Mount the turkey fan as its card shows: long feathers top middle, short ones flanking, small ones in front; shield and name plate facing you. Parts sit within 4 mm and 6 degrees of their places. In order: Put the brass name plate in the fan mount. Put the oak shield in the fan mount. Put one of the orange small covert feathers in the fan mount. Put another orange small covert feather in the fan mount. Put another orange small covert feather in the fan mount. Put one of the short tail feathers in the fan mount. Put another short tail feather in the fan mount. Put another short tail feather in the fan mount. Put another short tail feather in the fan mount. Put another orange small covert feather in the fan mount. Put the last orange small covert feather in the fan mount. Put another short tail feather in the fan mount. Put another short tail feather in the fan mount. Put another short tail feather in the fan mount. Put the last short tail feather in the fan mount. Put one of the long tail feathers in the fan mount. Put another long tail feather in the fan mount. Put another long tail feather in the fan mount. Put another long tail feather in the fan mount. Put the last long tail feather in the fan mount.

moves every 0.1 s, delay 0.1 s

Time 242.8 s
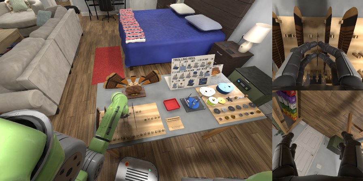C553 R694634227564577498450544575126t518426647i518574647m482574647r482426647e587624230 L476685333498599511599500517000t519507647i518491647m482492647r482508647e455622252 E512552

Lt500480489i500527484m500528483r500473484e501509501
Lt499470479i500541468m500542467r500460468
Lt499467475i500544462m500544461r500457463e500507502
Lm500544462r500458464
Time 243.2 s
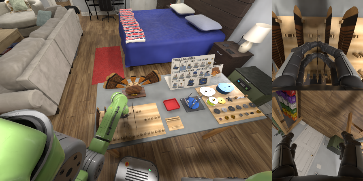C553 R694634227564577498450544575126t518426647i518574647m482574647r482426647e587624230 L476685333498599511599500517000t519505646i518493646m482494646r482506646e455624252 E512552

Lt500469477r500458466
L499498500i500543464
L499491500
L499482499
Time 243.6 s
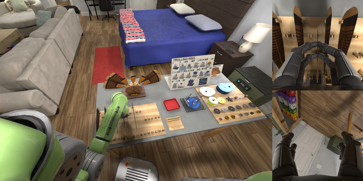C553 R694634227564577498450544575126t518426647i518574647m482574647r482426647e587624230 L476685333498599511599500517000t519504646i518493646m482494646r482505645e455624252 E512552

L500474500500501499500
L500470502501503499500
L503468506503506498500
L507468509505509497500
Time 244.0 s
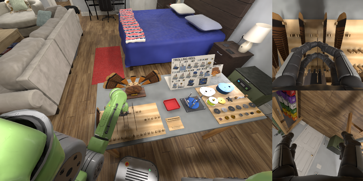C553 R694634227564577498450544575126t518426647i518574647m482574647r482426647e587624230 L476675333499599512599499515000t519504646i518493646m482494646r482505645e455621252 E512552

L514470512506513497500
L521471515506515496500
L526473518507516495500
L528475519508516494500
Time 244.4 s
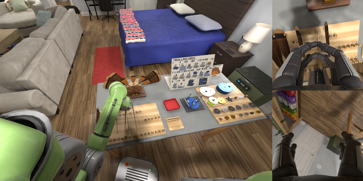C553 R694634227564577498450544575126t518426647i518574647m482574647r482426647e587624230 L483662339506598520600494497000t519504646i518493646m482494646r482505645e456618255 E512552

L528477518508516494500
L529477517507517494500
L529477518507517494500
L529478518508516494500
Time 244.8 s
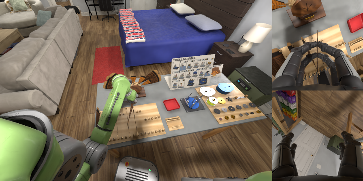C553 R694634227564577498450544575126t518426647i518574647m482574647r482426647e587624230 L496652347520594527595488472000t519504646i518493646m482494646r482505645e458617261 E512552

L529479518508516494500
L528478518508516494500i500544463r500459466
L528478519508516494500
L529478519508516494500
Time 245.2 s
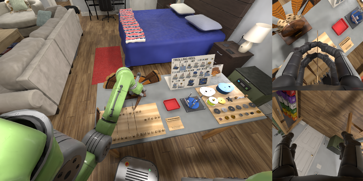C553 R694634227564577498450544575126t518426647i518574647m482574647r482426647e587624230 L509642355534589530585485449000t519504646i518493646m482494646r482505645e462616270 E512552

L529478518508516494500
L528478518508517494500
L528479519508517494500
L528479519508516494500
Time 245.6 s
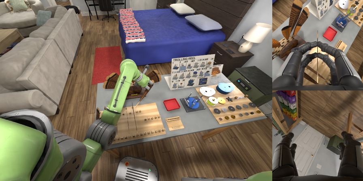C553 R694634227564577498450544575126t518426647i518574647m482574647r482426647e587624230 L522633363548582530568486428000t519504646i518493646m482494646r482505645e466613280 E512552

L529478519508516493500
L529478519508516493500
L528479519508516494500
L527480518507516494500
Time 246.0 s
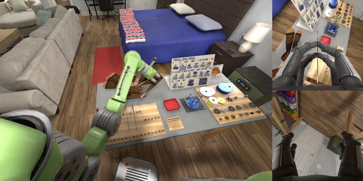C553 R694634227564577498450544575126t518426647i518574647m482574647r482426647e587624230 L536624372562575525547490413000t519504646i518493646m482494646r482505645e470609291 E512552

L525481516507514495500
L522483515506512495500
L518486512505510496500
L513489509504508497500
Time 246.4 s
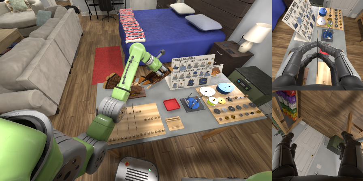C553 R694634227564577498450544575126t518426647i518574647m482574647r482426647e587624230 L548616379571568517527496404000t519504646i518493646m482494646r482505645e475602302 E512552

L509492506503505497500
L506494504502504498500
L502497501502502499500
L500498500
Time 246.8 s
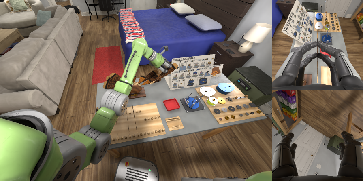C553 R694634227564577498450544575126t518426647i518574647m482574647r482426647e587624230 L553612382575565513518499402000t519504646i518493646m482494646r482505645e478598307 E512552

hold
hold
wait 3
L498499498
hold
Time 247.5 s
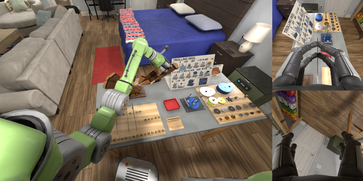C553 R694634227564577498450544575126t518426647i518574647m482574647r482426647e587624230 L553612383575564514517501401000t519504646i518493646m482494646r482505645e478598307 E512552

hold
L498499499
hold
L497498504500501499500
L495496513501501498500
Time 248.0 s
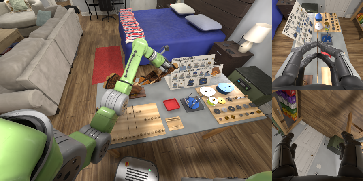C553 R694634227564577498450544575126t518426647i518574647m482574647r482426647e587624230 L553612383575564513517501401000t519504646i518493646m482494646r482505645e478598307 E512552

L492495523503501497500i500544462r500459468
L489493531504502496500
L485493535504503495500
L482495537504502495500
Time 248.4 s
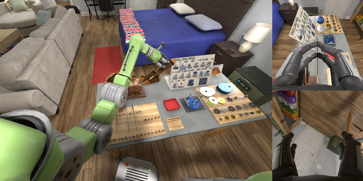C553 R694634227564577498450544575126t518426647i518574647m482574647r482426647e587624230 L550610394579560513514504401000t519504646i518493646m482494646r482505645e476594314 E512552

L479500532504501495500
L475505523503501495500
L471512514502500496500
L468518507500499496500
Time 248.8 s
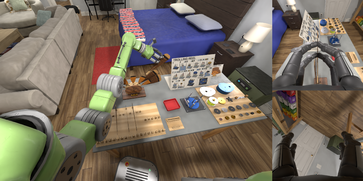C553 R694634227564577498450544575126t518426647i518574647m482574647r482426647e587624229 L541611406583554513512507401000t519504646i518493646m482494646r482505645e472589322 E512552

L469523501499499497500
L474524497499498497500
L481523495499498498500
L487522495498499498500
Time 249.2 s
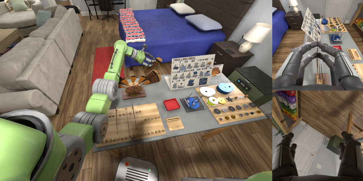C553 R694633227564577498450544575126t518426647i518574647m482574647r482426647e587624229 L530621407585550515514505401000t519504646i518493646m482494646r482505645e466595322 E512552

L493519496498499499500
L497517497498499499500
L498515497
L497512498
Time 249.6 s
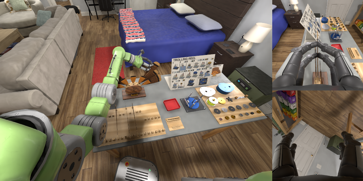C553 R694634227564577498450544575126t518426647i518574647m482574647r482426647e587624230 L528629406586550514516502401000t519504646i518493646m482494646r482505645e464600320 E512552

L495509498500499499500
L494507498
L494506498500500500500
L494505498
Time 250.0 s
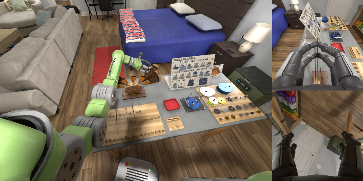C553 R694634227564577498450544575126t518426647i518574647m482574647r482426647e587624230 L526633405586549515516502401000t519504646i518493646m482494646r482505645e463603319 E512552

L495503498
hold
hold
hold
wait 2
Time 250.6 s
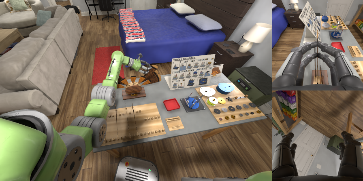C553 R694634227564577498450544575126t518426647i518574647m482574647r482426647e587624230 L525635405586549515516502401000t519504646i518493646m482494646r482505645e462603319 E512552

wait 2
L498500498i499544461
L497501498
L496502498
L496503498
L495504498
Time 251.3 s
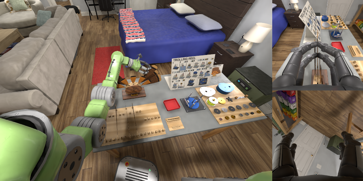C553 R694634227564577498450544575126t518426647i518574647m482574647r482426647e587624230 L524635405586549515516502401000t519504646i518493646m482494646r482505645e462604318 E512552

L494506498
L495504498
hold
hold
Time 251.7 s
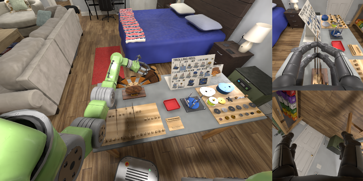C553 R694634227564577498450544575126t518426647i518574647m482574647r482426647e587624230 L523637404586549515516502401000t519504646i518493646m482494646r482505645e461605318 E512552

hold
L496503498
L493507498
L492508498
L493507498
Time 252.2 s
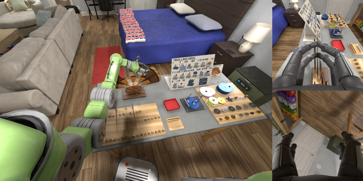C553 R694634227564577498450544575126t518426647i518574647m482574647r482426647e587624230 L521639404586549515516502401000t519504646i518494646m482494646r482505645e460605318 E512552

L494507498
L495505498
hold
hold
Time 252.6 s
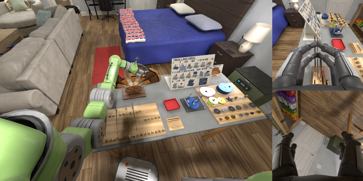C553 R694634227564577498450544575126t518426647i518574647m482574647r482426647e587624230 L520641404586549515516502401000t519504646i518493646m482494646r482505645e460606318 E512552

L497503499
hold
L498502499t500476484i499537473m499536474r499467478
L499501499t500491495i500514493m500514493r500488494
L500499499t500501500i500500501m500499500r500500501
Lt500501500i500499500r500501500
